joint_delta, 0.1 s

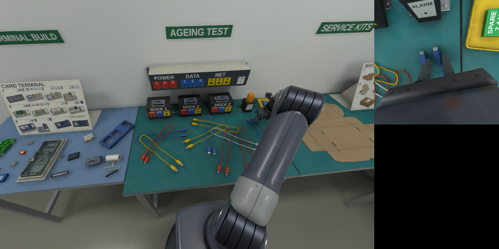R joints 39 58 55 18 56 -59, 594 -354 35, 33 7 -94, 19 -98 -1, 29. Torso joints 429. Base. Head -6 47. Camera 20 144 654, 68 -7 -73, -10 -99 0

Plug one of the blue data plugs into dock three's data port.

R495520486501492502500 B500500500
